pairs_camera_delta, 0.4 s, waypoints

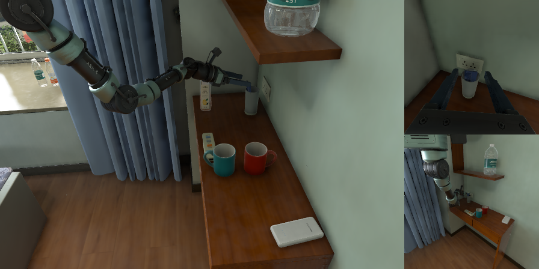R 160 -212 1122, 87 8 48, 36 56 -75, 59. Camera 682, -3 -79 -61

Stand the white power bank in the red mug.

position x=-15 y=-16 z=-23 rotation rx=+3.1 ry=+1.5 rz=+2.0
